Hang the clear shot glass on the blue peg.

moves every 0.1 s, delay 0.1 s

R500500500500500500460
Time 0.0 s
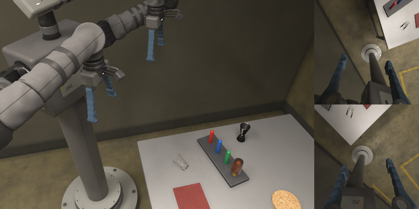C542 R453648408500600500467500406124e411599337 L499638485499600500468500405124e514608559

R508503499501502501460
R521509497501504502460
R537516495502507503500
R550522494503509504460
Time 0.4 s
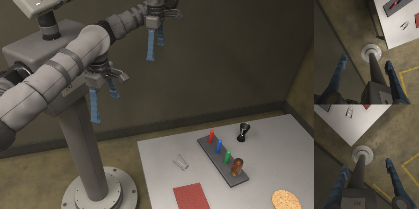C542 R459651407498600502463501407101e414600338 L499638485500600500468500405124e514608559

R557526493504511505475
R561529492504511505500
R561531492504512505500
R560532492503512504500
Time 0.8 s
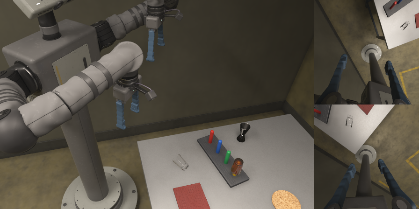C542 R480660404491599508451502413076e425606343 L499638485500600500468500405124e514608559

R559533492503512504500
R559535492503512504500
R558537492504512504500
R556540493504512504500e534529529
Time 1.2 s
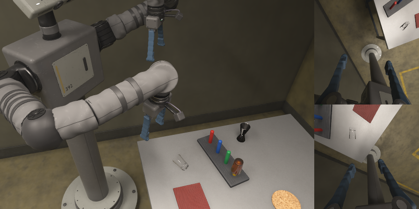C542 R501672401485598514438502421076e437613351 L499638485500600500468500405124e514608559

R553544494504512504500e534532532
R550547494503511504500e533533537
R545551494503512504500
R539556495503512504500
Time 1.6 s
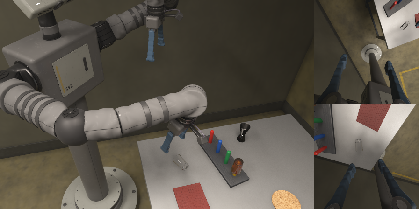C542 R519688398481596521428501431076e450624364 L499638485500600500468500405124e514608559

R530554497503511504500
R520548499503509503500
R511535500502506501500
R505522500501504500500
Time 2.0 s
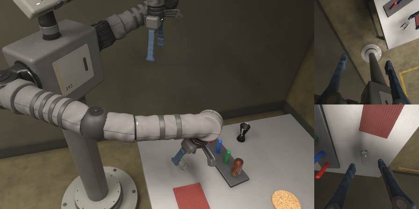C542 R526705398479594527420500440076e457636377 L499638485500600500468500405124e514608559

R502511499
hold
hold
hold
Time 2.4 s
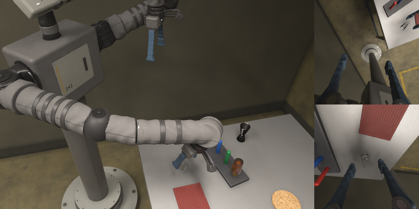C542 R527708397480594528419500441076e457638378 L499638485499600500468500405124e514608559

R500512500499502500500
R501525500500504500500
R500533500500504500500
R500531500
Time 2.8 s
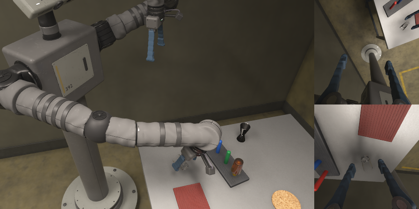C542 R527715397481594528417500444076e457642378 L499638485499600500468500405124e514608559

R500523500
R501515499
hold
R500503499
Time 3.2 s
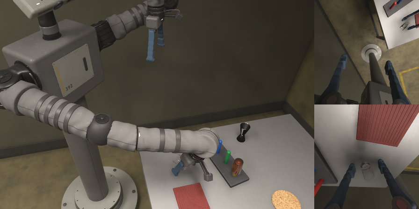C542 R527721397481594529417500444076e457645380 L499638485499600500468500405124e514608559

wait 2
R500500500500500500460
R500500500500500500460
R500500500500500500460
hold
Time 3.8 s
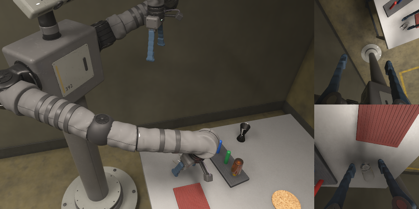C542 R527721397481594528417500444074e457645380 L499638485499600500468500405124e514608559

R501500501500500500460
R500500500500500500462
R500500500
hold
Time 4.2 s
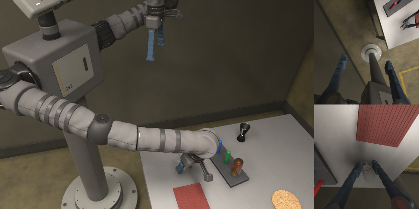C542 R527721397481594528417500444035e457645380 L499638485499600500468500405124e514608559

hold
hold
R500499500
R500492500
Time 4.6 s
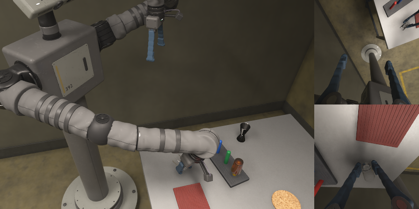C542 R527721397481594528417500444033e457645380 L499638485499600500468500405124e514608559

R501483500500499498500
R503474501499495492500
R505468501497492487500
R506465502496490483500
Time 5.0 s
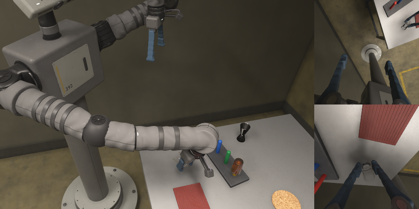C542 R528714397487596525420505440033e454640372 L499638485499600500468500405124e514608559

R508466503497489482500
R510469504497488481500e483489471
R511471504497488482500
R513473505496488481500
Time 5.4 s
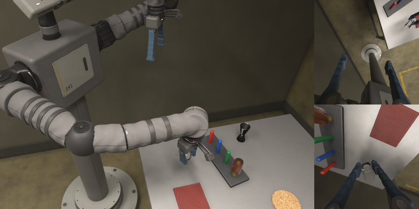C542 R531703398506598520432518429033e448635361 L499638485499600500468500405124e514608559

R514475506496489481500
R515478507496489481500
R516480508496489482500
R517481508496488482500
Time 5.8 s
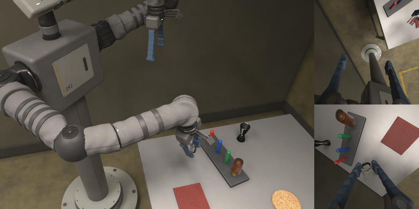C542 R537695401526595516448528419033e444633356 L499638485499600500468500405124e514608559

R518483509496488481500
R519485508496488481500
R519487508496489481500
R519488509496489481500
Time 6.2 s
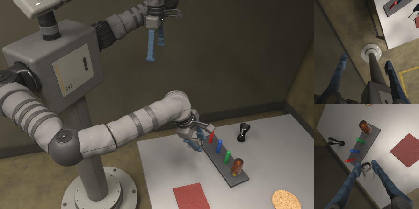C542 R543689403544588516467532411033e441634353 L499638485499600500468500405124e514608559

R519490510496489481500
R519491510496488481500
R519492510496488481500
R519494510496488481500
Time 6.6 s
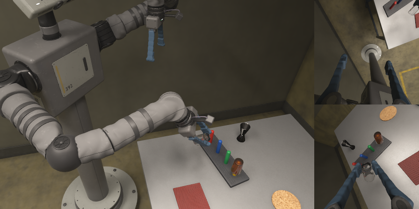C542 R550686407561577519488532406033e439638351 L499638485499600500468500405124e514608559

R519495510496489481500e494523497
R518496509496489481500
R517497509496489481500
R516498509496488480500
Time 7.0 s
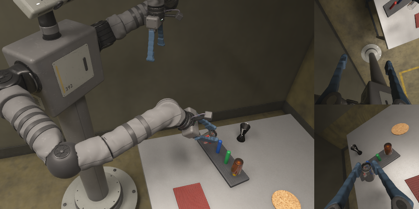C542 R557684410574563524508527404033e438645350 L499638485499600500468500405124e514608559

R516499510496488480500
R515500509496488480500
R514501508496489481500e496518502
R513502507496489481500e497511501
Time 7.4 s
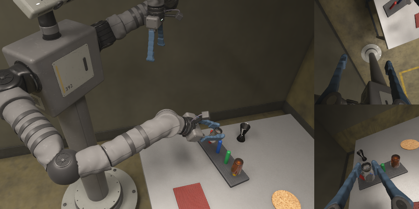C542 R562684413582546533528518406033e436653351 L499638485499600500468500405124e514608559

R512503507496489482500e500504501
R509502506497490484500e501500501
R506501504497492487500e501499501
R504500502498495491500
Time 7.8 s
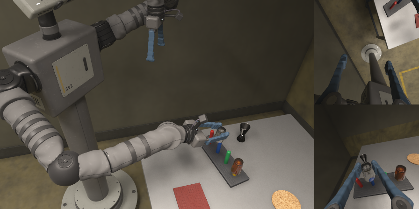C542 R566685415586531541541507409033e436654351 L499638485499600500468500405124e514608559

hold
R501501501500499498500
hold
hold
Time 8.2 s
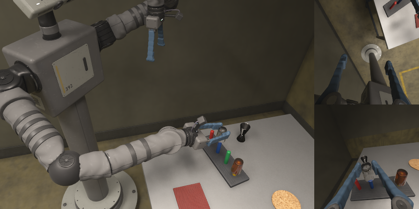C542 R566685416586528543544504410033e436654351 L499638485499600500468500405124e514608559

hold
R500504501
R501510502
R501519502
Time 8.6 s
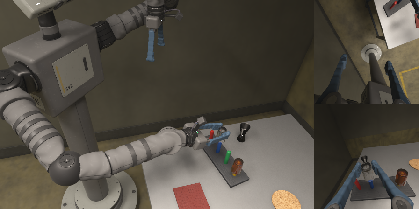C542 R566686416586528543544504410033e436655352 L499638485499600500468500405124e514608559

R501526500
R500529499
R500526500
R500521500
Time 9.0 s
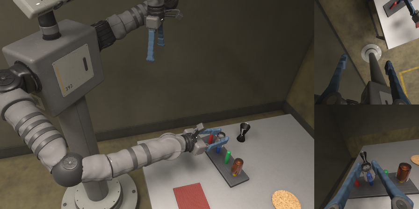C542 R567696416586528543544504410033e436661354 L499638485499600500468500405124e514608559

R500515500
R500510500
R500506500
hold
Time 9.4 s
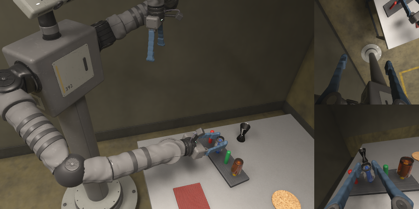C542 R567700416586528543544504410033e436663355 L499638485499600500468500405124e514608559

hold
hold
R500500500500500500516
hold
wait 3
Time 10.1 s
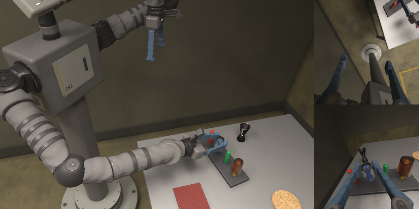C542 R567700416586528543544504410048e436663355 L499638485499600500468500405124e514608559

hold
R496497498
R489493494
R480485489
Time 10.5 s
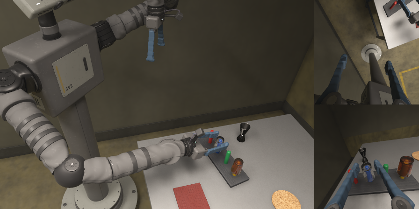C542 R565699416586528543544504410049e435664354 L499638485499600500468500405124e514608559

R472477485
R468469483
R467464483
R470462485
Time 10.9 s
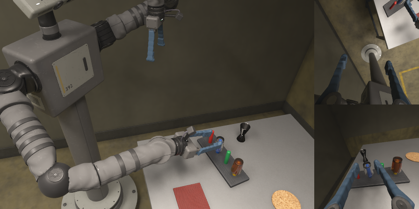C542 R555690410586528543543504410049e425662344 L499638485499600500468500405124e514608559

R474464487
R482472491
R490485496
hold
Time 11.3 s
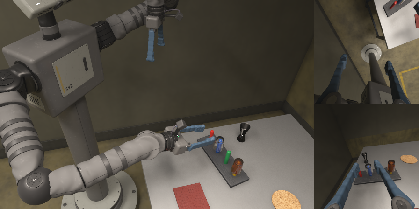C542 R548679406586528543543504410049e419656338 L499638485499600500468500405124e514608559

hold
hold
hold
hold
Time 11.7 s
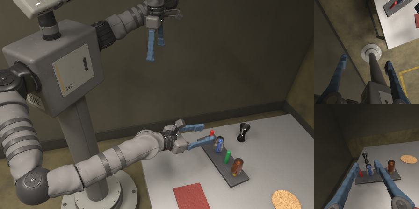C542 R547679406586528543544504410049e418655338 L499638485499600500468500405124e514608559

hold
hold
hold
hold
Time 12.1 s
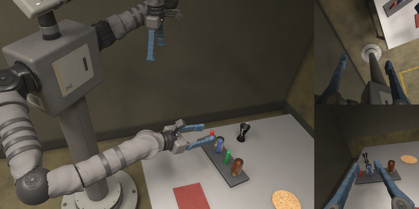C542 R547679406586528543544504410049e419655338 L499638485499600500468500405124e514608559

done
